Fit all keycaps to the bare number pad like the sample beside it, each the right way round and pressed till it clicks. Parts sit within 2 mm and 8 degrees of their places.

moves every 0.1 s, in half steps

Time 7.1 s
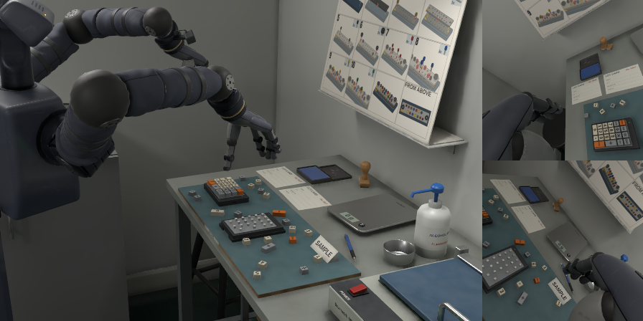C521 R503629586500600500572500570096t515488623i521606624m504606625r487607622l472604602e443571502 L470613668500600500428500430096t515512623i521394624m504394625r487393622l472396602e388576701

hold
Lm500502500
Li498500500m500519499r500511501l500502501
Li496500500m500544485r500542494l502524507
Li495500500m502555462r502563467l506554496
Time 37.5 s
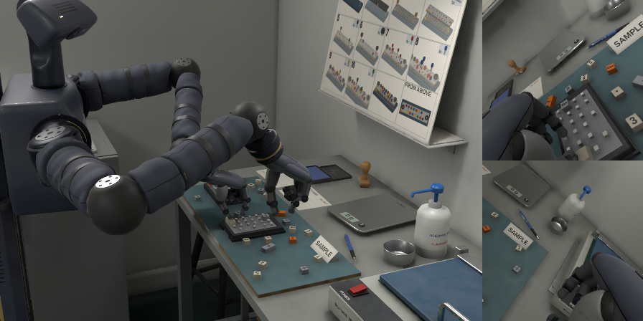C521 R522641549492600497590508543012t515528624i515566626m506543574r490540566l479539560e452609482 L497683629513599505407514465008t515468622i515433625m506456574r490460566l478461559e461607692

L503494510t500508503i500501500
L506486526502502500500t499505502m500501499
L509482548500504500500t498501500i500503500r500500499l501500499
L517486581498506502500t499497499i500501500m499500500r500500501l501500500e459478575
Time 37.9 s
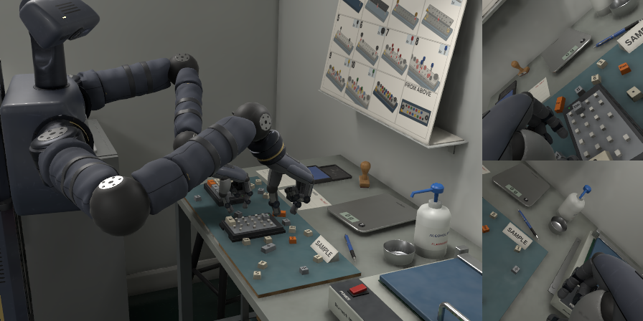C521 R523642549492600497590509543012t515528624i515566626m506543574r490540566l479539560e452609482 L499681634512599505407513466013t515474625i515435625m507457574r490460565l479461559e459605698

L525494609498508504500m500500501e440480598
L528500623498510506500t500499500e428484601
L528500625498510506500e423490591
L528498625498508506500e423492579
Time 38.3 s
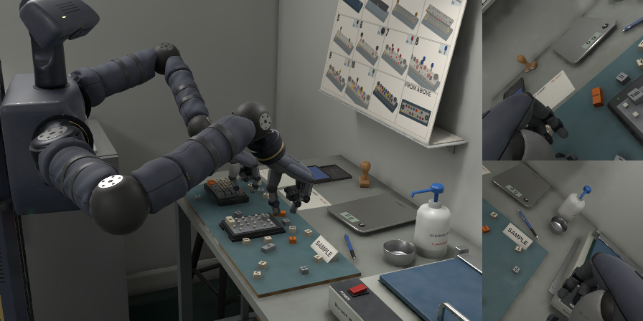C521 R523642549492600496590509543012t515528624i515566626m506543574r490540566l479539560e452609482 L505680662508600503404508473011t515472624i515435625m507457575r491460566l479461559e444601718

L528500623498508506500e426494567
L530502622498508504500e431500556
L530508622498510504500
L527518617498508504500e448526539
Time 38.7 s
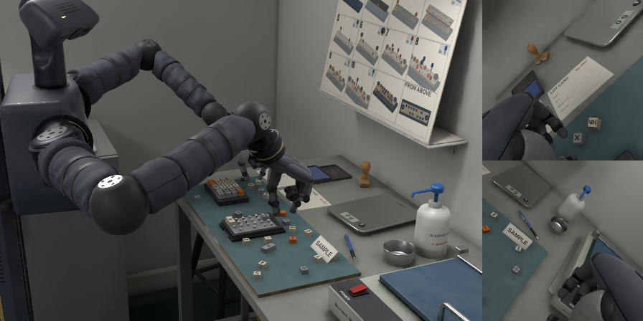C521 R523642549492600497590509543012t515528624i515566626m506543574r490540566l479539560e452609482 L511681689504600501402504480011t515472624i515435625m507457575r491460566l479461559e430601730

L522526603500508504500e462530528
L517528575500506504500
L511522545
L505512520
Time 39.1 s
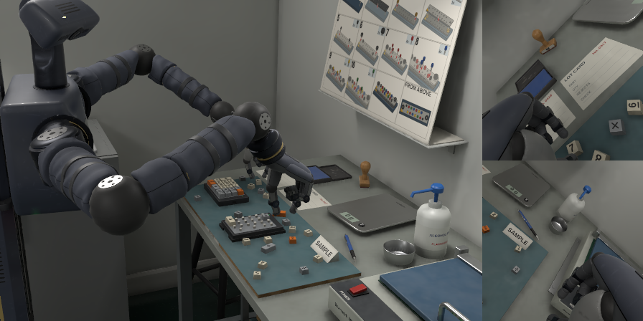C521 R523642549492600496590509543012t515528624i515566626m506543574r490540566l479539560e452609482 L514687703502600501402502483011t515472624i515435625m507457575r491460566l479461559e424606734

hold
hold
hold
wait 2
L500514500500502500500
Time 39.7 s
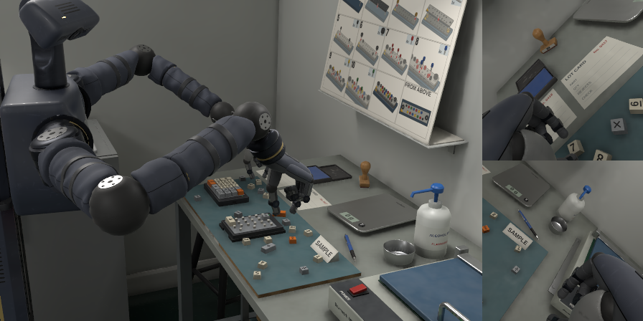C521 R523642549492600496590509543012t515528624i515566626m506543574r490540566l479539560e452609482 L514687703502600501402502483011t515472624i515435625m507457575r491460566l479461559e424606734

L500526500t500496500i500504500
L500522500t500495500i500505500
L500510500t500495500i500505500
Lt500495500i501505500
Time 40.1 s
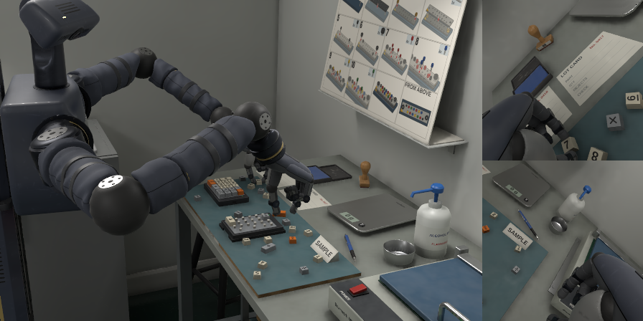C521 R523642549492600496590509543012t515528624i515566626m506543574r490540566l479539560e452609482 L514691703502600501401502484006t515468625i515439626m507457575r491460566l479461559e425609734

Lt500499499i500501499m500500499r500500499
Lt500499499i500501499
Lm500500498l500500499
Lr499500499
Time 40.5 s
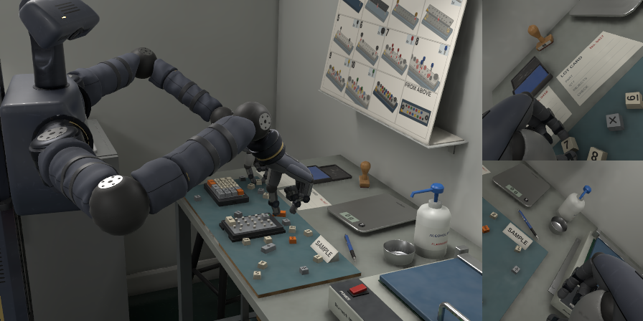C521 R523642549492600496590509543012t515528624i515566626m506543574r490540566l479539560e452609482 L514691703502600501401502483005t515468624i515439625m507457574r491460566l479461559e425609734

hold
L500496496
L499474476500498500500
L495452446500496500500e513476489
L490448406500492500500r500499499e533470476
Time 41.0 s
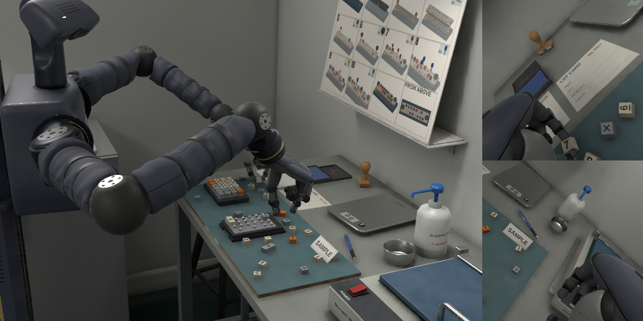C521 R523642549492600496590509543012t515528624i515566626m506543574r490540566l479539560e452609482 L514686698502600501402502482005t515468624i515439625m507457573r490460565l479461558e426606733

L484460377500490502500e552476463
L484478363498488502500e567488450
L485494361498488500500e576494437
L483500361498488500500e581498423
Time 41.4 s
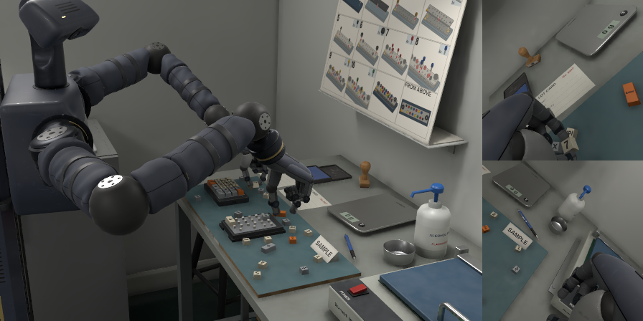C521 R523642549492600496590509543012t515528624i515566626m506543574r490540566l479539560e452609482 L511680670501600500404501474005t515468624i515439625m507457573r490459564l479461558e439603723

L483500361500488500500e583502411
L484500369500490500500t501499500e574504407
L487502383498490500500e563508410
L491510416498492502500
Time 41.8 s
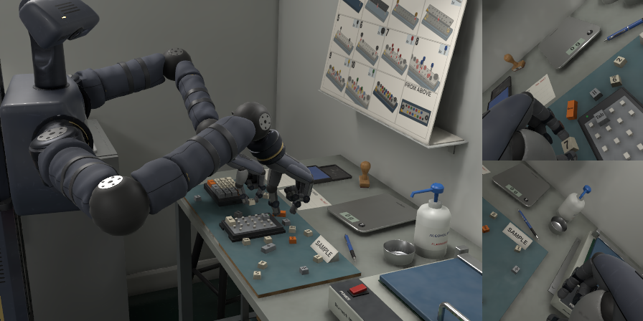C521 R523642549492600496590509543012t515528624i515566626m506543574r490540566l479539560e452609482 L507681642502600500406501466005t515468624i515439625m507457573r490459564l479461558e455603704

L495514448t500498500
L497512476
hold
hold
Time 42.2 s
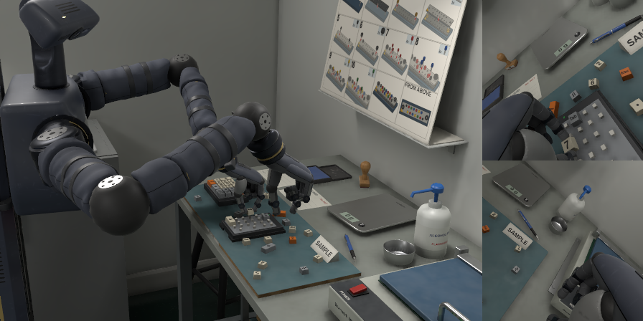C521 R523642549492600496590509543012t515528624i515566626m506543574r490540566l479539560e452609482 L506683635501600499407501464005t515468625i515439625m507457573r490459564l479461558e459606698

L500500502
hold
L500506502500502502500
L500510502500504504500t500499500
L500510502i500501500
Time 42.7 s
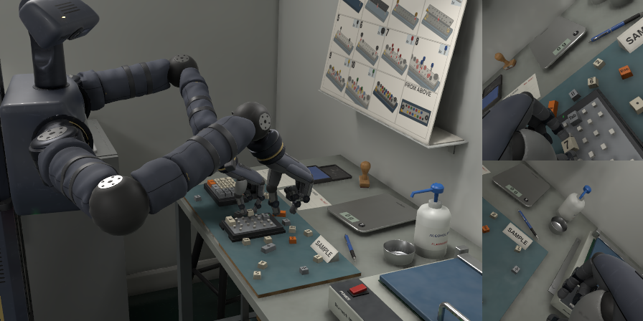C521 R523642549492600496590509543012t515528624i515566626m506543574r490540566l479539560e452609482 L506683635500600499406500465005t515468625i515439625m507457573r490459564l479461558e458606698

L500506500t500501500i500499500
Lt500502500i500498500
Lt500504500i500496500
Lt500505500i499495500
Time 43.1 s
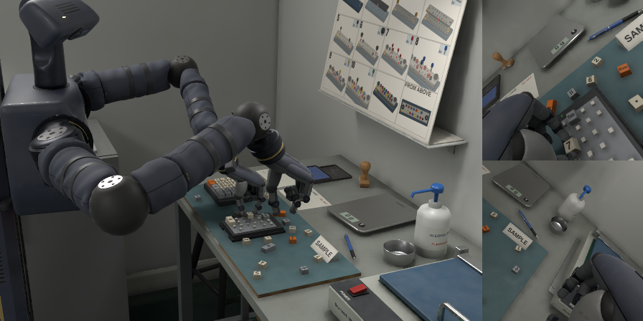C521 R523642549492600496590509543012t515528624i515566626m506543574r490540566l479539560e452609482 L507684635499600499406499466008t515470625i516437625m507457573r490459564l479461558e458607698

Lm500500501r500500501l500500501
hold
Li500499500r500500501
L500498500500502500500t500493499i501504500m499500501r500500501
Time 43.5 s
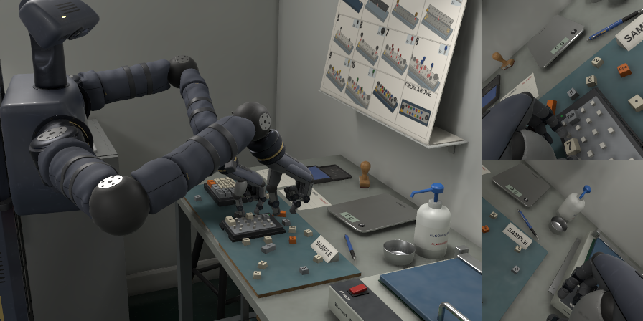C521 R523642549492600496590509543012t515528624i515566626m506543574r490540566l479539560e452609482 L507685635499600499406499466014t515474625i515434625m507457574r490459565l478461559e458607698

L500490500500506500500
L500482500500512500500t500494500i500504500
L500484500500534500500t500496500i500504500e485482523
L500492500500558500500t500497500i500504500e476482538
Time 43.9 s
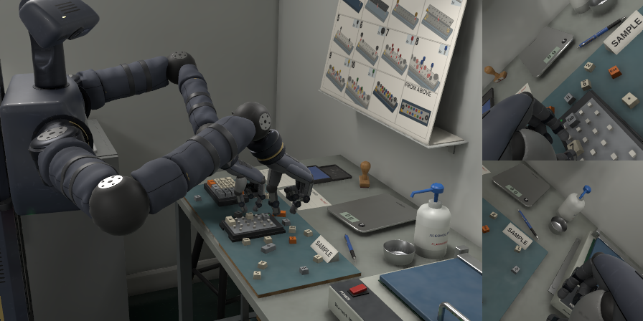C521 R523642549492600497590509543012t515528624i515566626m506543574r490540566l479539560e452609482 L507682635499600500401499484003t515466624i516439625m506457574r490460566l478461559e457604701

L500498500500574498500t499496500i500505500e471490546
L500500500500578498500t499496500i500505500
L500500500500566498500t500496500i501505500
L500502500500548498500t500495500i500505500
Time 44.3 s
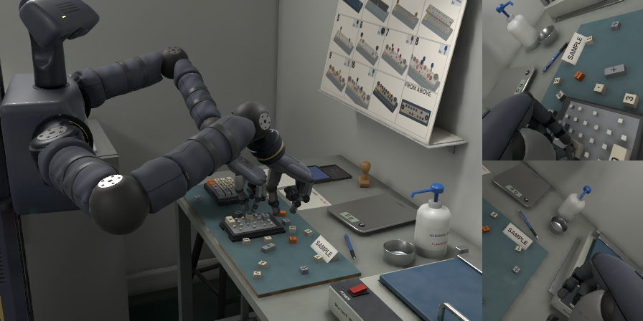C521 R523642549492600496590509543012t515528624i515566626m506543574r490540566l479539560e452609482 L507682635500600501406500534000t515462624i516445626m506457574r490460566l478461559e451603710

L500502500500526500500t500496500i500505500
Lt500497500
L500500500t501495498i501507498m500500499r500500499
Lt501491497i502509497m501500497r500500497l501500497
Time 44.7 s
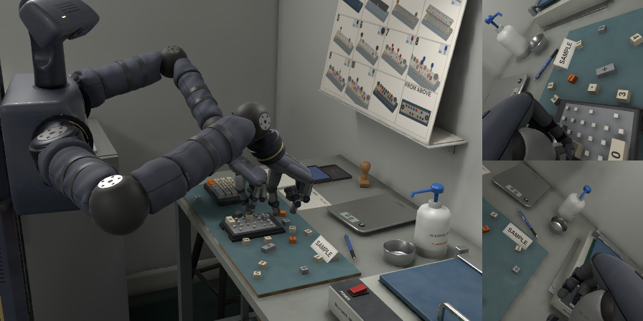C521 R523642549492600496590509543012t515528624i515566626m506543574r490540566l479539560e452609482 L507682634500600501409500541000t515459625i516448626m506457574r490460566l478461559e450602711

Lt501494498i501506498
L500504500m500500497r500500497
L500506500m500500497r500499497l500499498
L500508502t501495499i501505499m500500497
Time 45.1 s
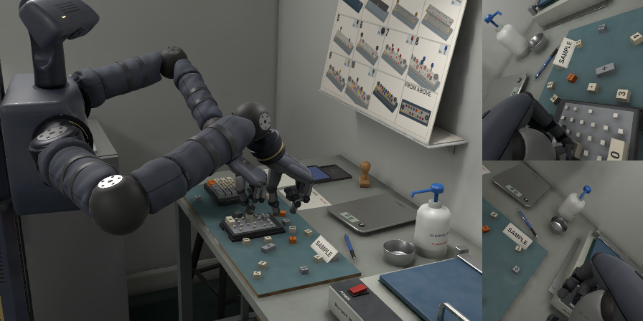C521 R523642549492600496590509543012t515528624i515566626m506543574r490540566l479539560e452609482 L507683634500600501409500541000t515459624i517448626m506456570r490459561l479460556e450603711

L500510502
Lt500496498
L500506502500498500500t500493498i501506498
L500506502500484500500e505500492
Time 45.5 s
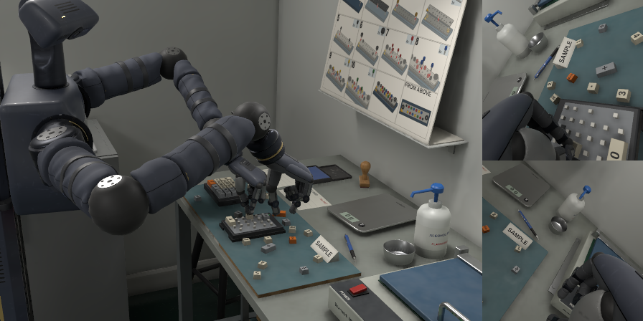C521 R523642549492600497590509543012t515528624i515566626m506543574r490540566l479539560e452609482 L507683634500600500408500539000t515460625i517450625m506456568r490459561l479460555e450603711

L500506502500472500500
L500506502500478500500t500495499i499501499m500500501r500500501l500500501
Lt500496499m500500503r500501503l500501502
L498514502i499500500m500500504l500501503
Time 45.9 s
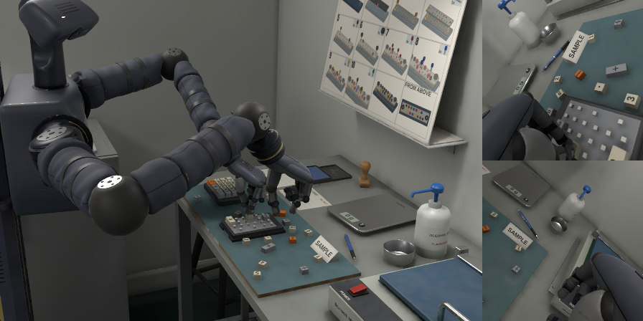C521 R523642549492600497590509543012t515528624i515566626m506543574r490540566l479539560e452609482 L507683634500600500404501528000t515460625i517450625m506457570r490459563l478461557e451604709

L498522502m500500504r500501503
L496532502i500501500r500500502l501500502
L496540504t501490497i501508497m500500499r500499499l501500499
L498542504m500500497r500500497l501500497
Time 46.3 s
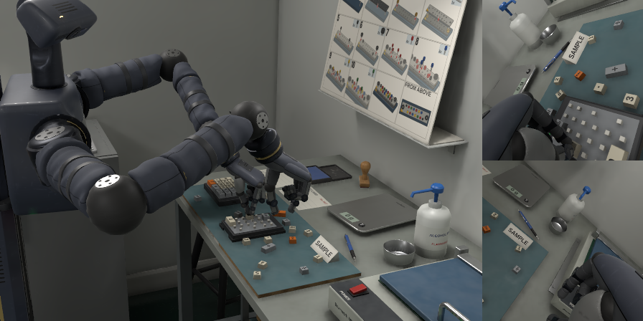C521 R522641549493600497590508543012t515528624i515566626m506543574r490540566l479539560e452609482 L507684634502600500404502528000t514459625i516448626m506457572r490459564l479461558e452605710

Lm500500497r500500497
Lt502490497i502510497m500500497r500500497l500500498
Lm500500497r500500497l500499498
L498538504t502491497i502508497m500500497
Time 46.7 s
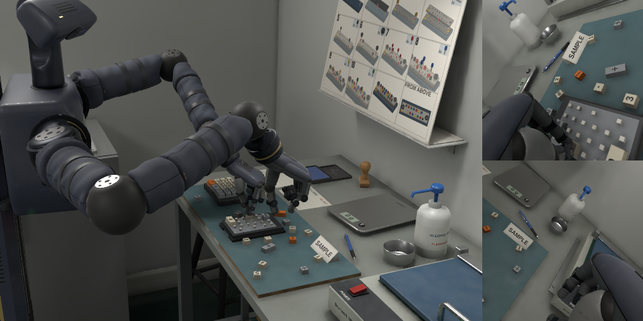C521 R522641549492600497590508543012t515528624i515566626m506543574r490540566l479539560e452609482 L507684634502600500404502528000t514459625i517448626m506457569r490460560l479461555e452605710

L498516504t502493498i501506498m500499498r500499499
L498496508502498504500t501494499i500505499
L500484526502486502500t501499499i500502499m500500502r500500501l500500501
L501478550500472502500t501508500i499494500m500501505r500500503l500501504e481482521
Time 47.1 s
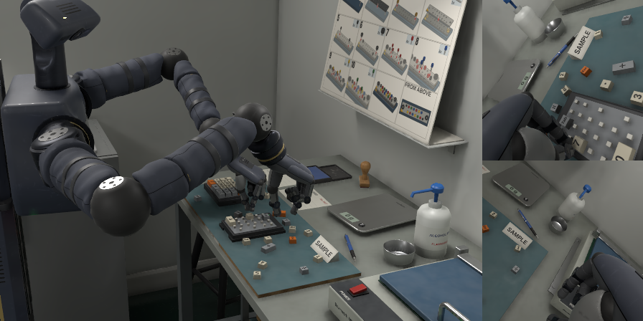C521 R523642549492600497590509543012t515528624i515566626m506543574r490540566l479539560e452609482 L507682638500600501402500521000t514460625i517449626m506456568r490459560l478460555e451604711

L501484580500456502500t501512500i498487501m500500506r500500504e474484530
L503494608500440504500t501511500i498485501m500500505r500500504l500500503e468492536
L506500622500432504500t500507500i498486500l500500502e466500538
L506502624500430504500r500500502e470502532
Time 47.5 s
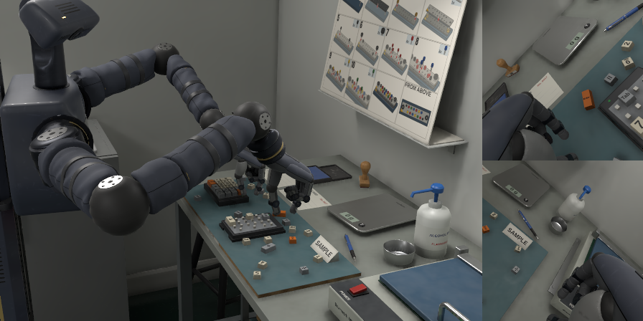C521 R523642549492600497590509543012t515528624i515566626m506543574r490540566l479539560e452609482 L507680661497600499403497477011t515471625i515435627m506456574r490459565l478461559e444602718

L504504624500430504500i500498499e470506532
L504506622500432504500i500501499r500500501e474504526
L503518614498436504500
L504526604498442504500
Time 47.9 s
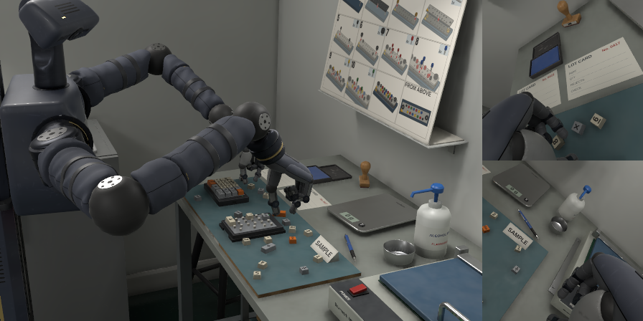C521 R523642549492600497590509543012t515528624i515566626m506543574r490540566l479539560e452609482 L508683686495600496425494434011t515472625i515435625m507456574r490459566l478461559e438603724

L503528576500458502500
L503522546500474500500
L501512520
hold
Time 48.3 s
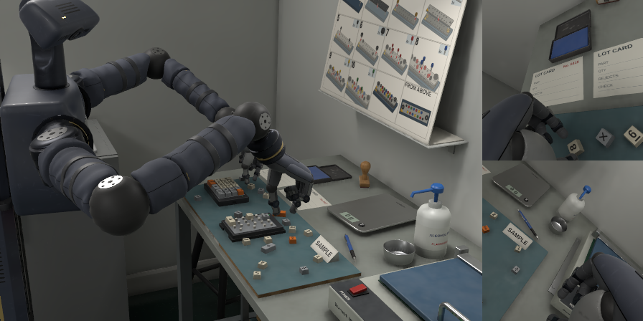C521 R523642549492600496590509543012t515528624i515566626m506543574r490540566l479539560e452609482 L509687695496600494437493422011t515472625i515435625m507456574r490459566l478461559e436607726

L500500500502500500500
hold
hold
L500514498
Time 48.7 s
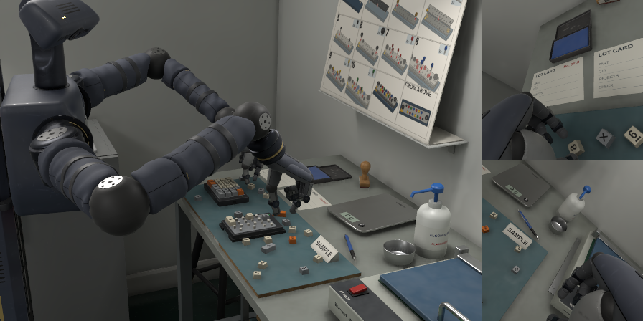C521 R523642549492600496590509543012t515528624i515566626m506543574r490540566l479539560e452609482 L509687695496600495438493422011t515472625i515435625m507456574r490459566l478461559e437607726

L500526498t500495500i500504500e510508493
L500522500t500494500i501505500
L500510500i501505500
Lt500495500i501505500
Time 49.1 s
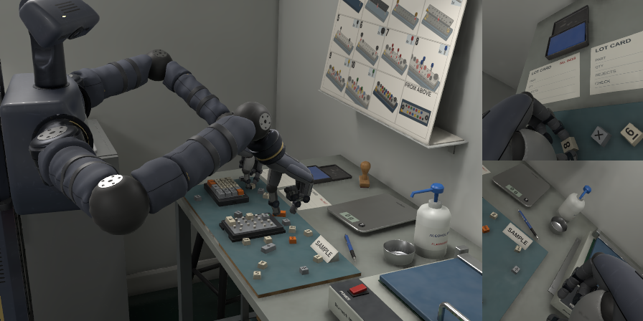C521 R523642549492600496590509543012t515528624i515566626m506543574r490540566l479539560e452609482 L509691695496600495438494422005t515468625i516439626m507456574r490459566l478461559e438608725

Lt500498499i500501499
Lt500499499m500500499r500500499
Ll501500499
hold
Lm500500499
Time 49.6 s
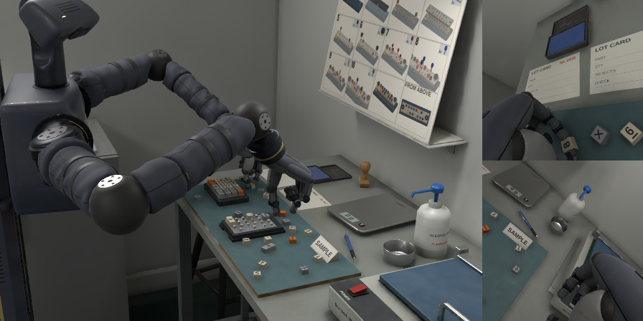C521 R523642549492600496590509543012t515528624i515566626m506543574r490540566l479539560e452609482 L509691695496600495437494422005t515467624i516438625m507456573r490459565l479461558e438608725

L500496498500502500500
L501482484500516500500
L502464464498532500500
L500452438498556500500
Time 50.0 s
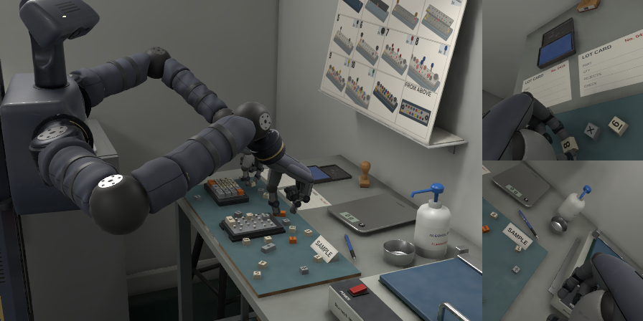C521 R523642549492600496590509543012t515528624i515566626m506543574r490540566l479539560e452609482 L509686689495600495425493434005t515467624i516438625m507456573r490459565l479461558e437606726

L499452418500574500500e490470503
L500468410500582500500e500478496
L500488408498584500500e506492494
L500498408498586500500e511496489
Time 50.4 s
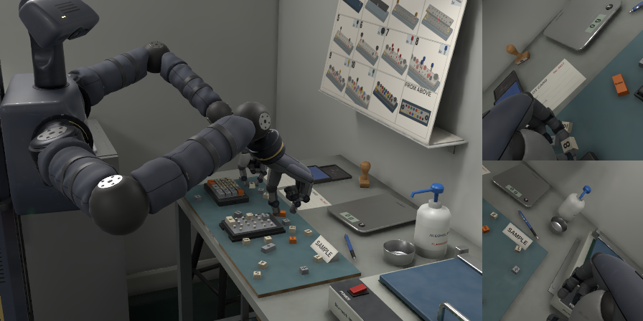C521 R523642549492600497590509543012t515528624i515566626m506543574r490540566l479539560e452609482 L509680673493600499402493481005t515467624i516438625m507456573r490459565l479461558e436602725

L500502408498586500500e519496483
L500500408498584500500e525500478
L500500406496584500500e532500470
L500500406496584502500e538508464
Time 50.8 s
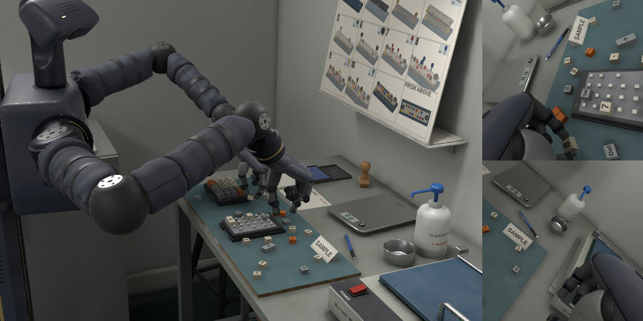C521 R523642549492600496590509543012t515528624i515566626m506543574r490540566l479539560e452609482 L508680651493600503413492549005t515467624i516438625m507456573r490459565l479461558e442601720

L500502408498584500500
L501502414498580500500
L499502424498572500500
L499508444500554500500
